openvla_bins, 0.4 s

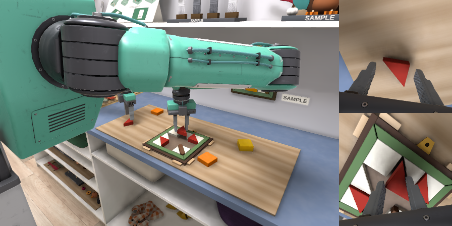R 49 64 890, 2 91 40, 99 -6 10, 35. L -200 9 1048, 2 91 41, 46 35 -81, 65. Base. Camera 484, -2 -91 -41

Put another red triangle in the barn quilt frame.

129 128 128 128 128 128 59 129 128 128 128 128 128 150 128 128 128
